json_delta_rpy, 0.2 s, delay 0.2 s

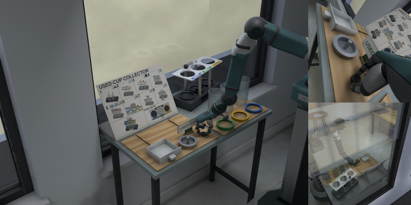R 366 -407 27, 0 0 -100, 58 -82 0, 13, tips 15 26 124, 15 65 126, 7 44 74. Base. Camera 1557 540 1077, -58 -64 -50, -73 68 -3

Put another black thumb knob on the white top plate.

{"arm": {"position": {"x": -0.7, "y": 0.0, "z": 13.2}, "grip": 0.00, "thumb": {"thumb_x": 0.5, "thumb_y": 3.0, "thumb_z": -1.0}, "index": {"index_x": 0.7, "index_y": -3.4, "index_z": -1.3}, "middle": {"middle_x": -0.3, "middle_y": 0.1, "middle_z": -1.7}}}
